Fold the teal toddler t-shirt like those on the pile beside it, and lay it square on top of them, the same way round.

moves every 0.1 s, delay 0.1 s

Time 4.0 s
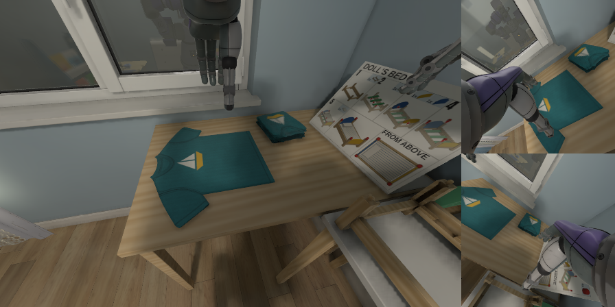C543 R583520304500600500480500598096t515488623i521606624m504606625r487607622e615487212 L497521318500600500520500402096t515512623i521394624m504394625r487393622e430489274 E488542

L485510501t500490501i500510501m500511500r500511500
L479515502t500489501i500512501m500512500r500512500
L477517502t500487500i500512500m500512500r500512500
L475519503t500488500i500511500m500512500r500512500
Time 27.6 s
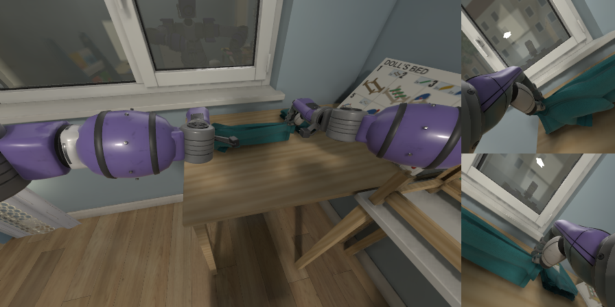C543 R555569372489582556484443580000t515538624i522549625m503547625r488547622e615529271 L478569357489582556516557420000t516465625i522451625m508449626r488453622e420528279 E488542

R501503495 L501503495
L500501498
hold
hold
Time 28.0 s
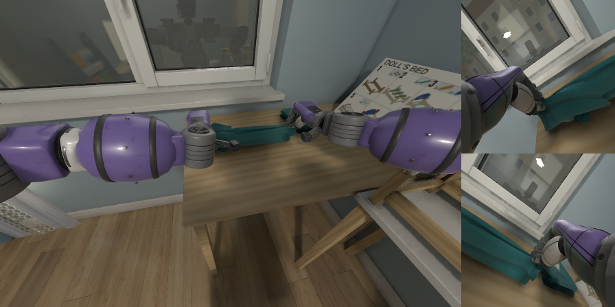C543 R555570371489582556484443580000t515538624i522549625m503547625r488547622e615530270 L479570356489582556516557420000t516465625i522451625m508449626r488453622e419529279 E488542

hold
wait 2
L500500501
hold
hold
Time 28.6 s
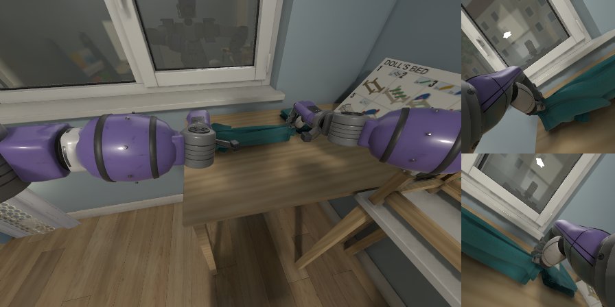C543 R555570371489582556484443580000t515538624i522549625m503547625r488547622e615530270 L479570356489582556516557419000t516465625i522451625m508449626r488453622e420529279 E488542

hold
R501500496 L501500495
R502501491 L502500491
R504501487 L503500488
R504502486 L502501487
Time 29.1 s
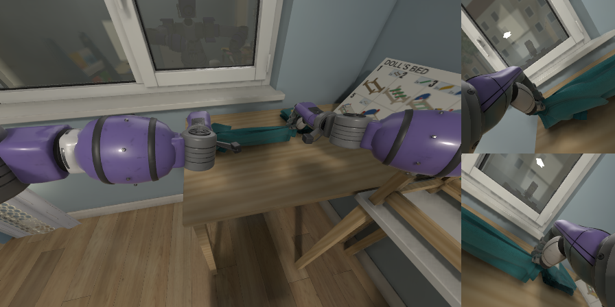C543 R556570368489582556484443580000t515538624i522549625m503547625r488547622e617530268 L479570353489582556516557420000t516465625i522451625m508449626r488453622e419529279 E488542

R503503485 L503503485
R503504485 L503504484500500501500e500501500
R504504484 L503505483
R504505483 L503505483
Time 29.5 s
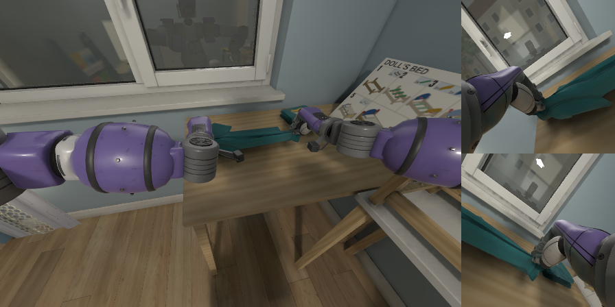C543 R557572361489582556484443580000t515538624i522549625m503547625r488547622e619530263 L481571346489582556515558420000t516465625i522451625m508449626r488453622e419530279 E488542

R504507483 L503508483
R503509483 L504509483e501505500
R504511483 L504511483e503504501
R503513484 L503512483
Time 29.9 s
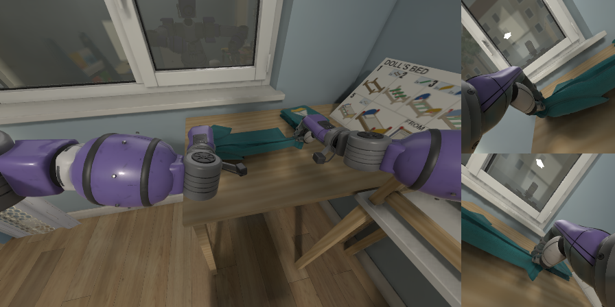C543 R559575354489582557484442580000t515538624i522549625m503547625r488547622e622530258 L482575339489582556515558420000t516465625i522451625m508449626r488453622e419532279 E488542

R504514484 L503513484
R503514485 L503514485
R503513486 L503514487
R502513487 L502514487
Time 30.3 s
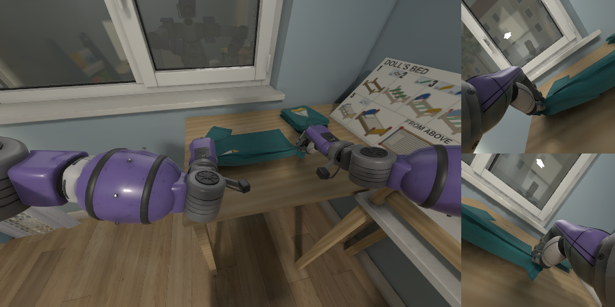C543 R560581348489582556484443580000t515538624i522549625m503547625r488547622e623530254 L483581333489582556515557420000t516465625i522451625m508449626r488453622e420537278 E488542

R502513488 L502513488
R503512488 L502512488e504508500
R503511488 L503510488e504505501
R503509489 L503509489e504505501
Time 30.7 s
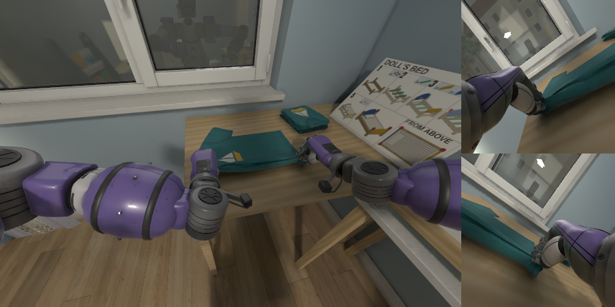C543 R561586343489582556484443580000t515538624i522549625m503547625r488547622e624530252 L484586328489582556515558420000t516465625i522451625m508449626r488453622e421540278 E488542

R502508491 L502508490e503506500
R501507492 L501506492e502504500
R501504495 L500504495
hold
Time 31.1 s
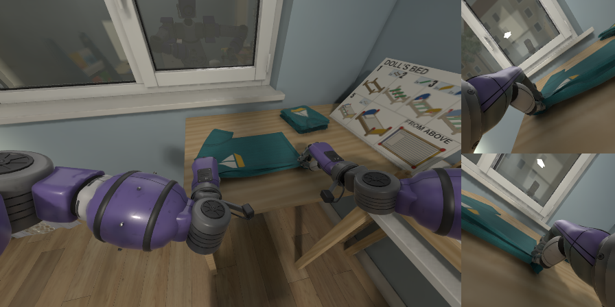C543 R562588340489582556484443580000t515538624i522549625m503547625r488547622e624530251 L485588324489582556515557420000t516465625i522451625m508449626r488453622e422542279 E488542

L500500500
hold
R500500500
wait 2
R500501499 L500501499
R501503498 L500503497
R501504496 L501505496
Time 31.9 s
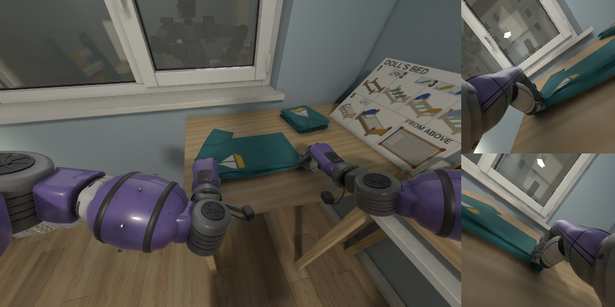C543 R562589339489582556484443580000t515538624i522549625m503547625r488547622e624530251 L485589324489582556515557420000t516465625i522451625m508449626r488453622e422542278 E488542

R501504496500499501500 L501505496500499499500
R501504496 L501504496
R501504495500500500500 L501503495
R501503495 L501503495
